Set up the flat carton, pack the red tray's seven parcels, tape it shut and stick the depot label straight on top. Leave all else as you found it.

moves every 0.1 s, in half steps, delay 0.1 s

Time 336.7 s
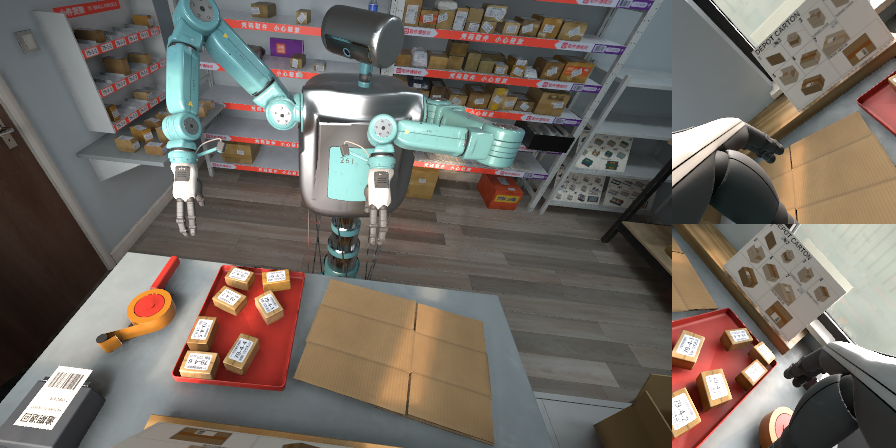C541 R417635407500600500508500400096t515488623i521606624m504606625e416536481 L530626397500600500492500600096t515512623i521394624m504394625e602580421

hold
B502503500
B507512499
B513525497
B519536496
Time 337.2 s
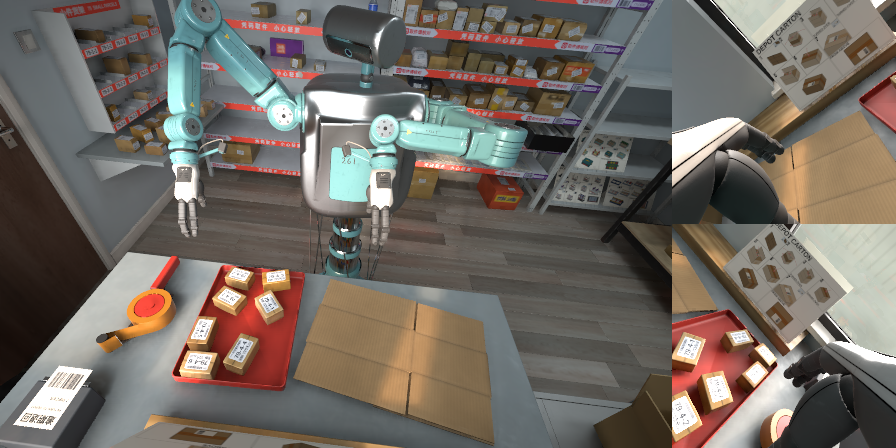C541 R421636406501600500508500400096t515488623i521606624m504606625e421536479 L534626395500600500493500600096t515512623i521394624m504394625e607580418

B523544496
B526550495
B528552494
B528552494
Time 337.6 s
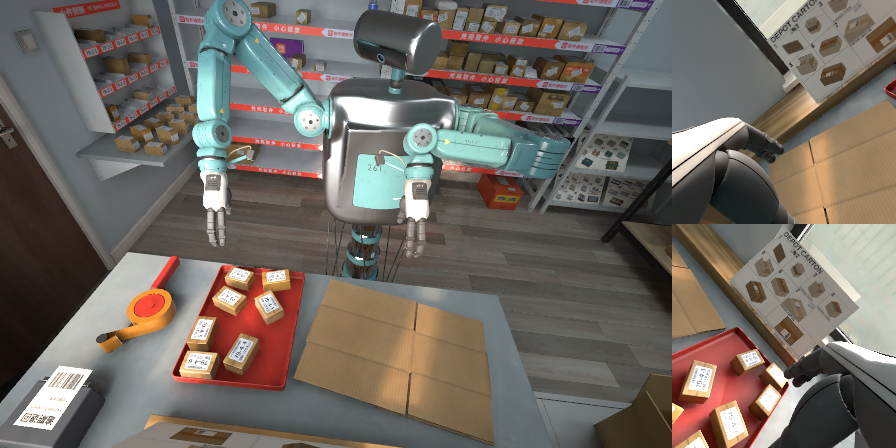C541 R443635397500600500506500400096t515488623i521606624m504606625e443536471 L556626385500600500494500600096t515512623i521394624m504394625e628580407

B526549495
B523542496
B518533497
B512523498
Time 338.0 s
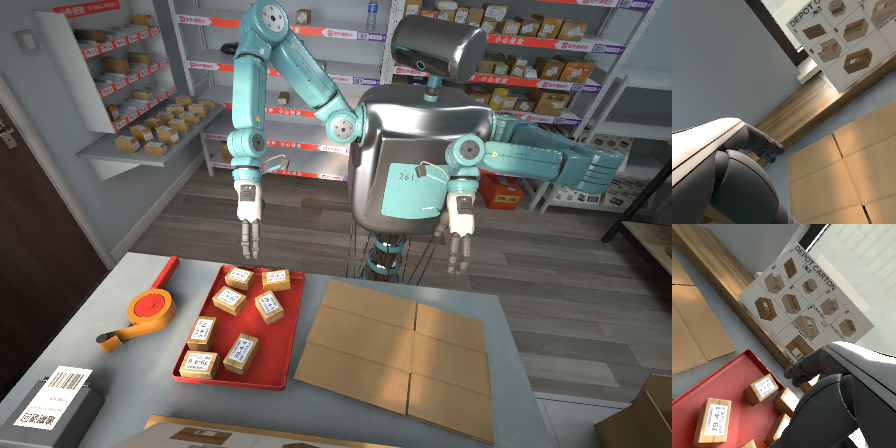C541 R462635389500600500505500400096t515488623i521606624m504606625e463536463 L575626375500600500495500600096t515512623i521394624m504394625e647580397

B506512499
hold
hold
hold
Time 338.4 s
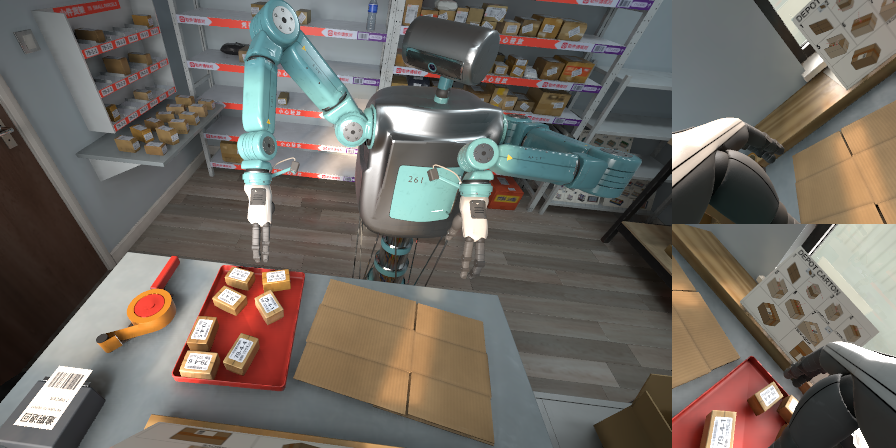C541 R465635388500600500504500400096t515488623i521606624m504606625e466536462 L577626374500600500496500600096t515512623i521394624m504394625e650580395

hold
hold
hold
hold
